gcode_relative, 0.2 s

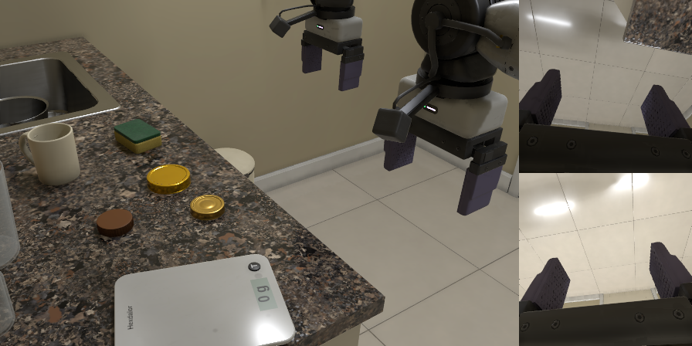R 288 -382 1104, 0 0 -100, 0 -100 0, 94. L 449 -4 1134, 0 0 -100, 0 -100 0, 94. Base. Camera 861 302 1425, -45 -73 -51, -85 53 -1

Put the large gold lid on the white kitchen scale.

G4 P0
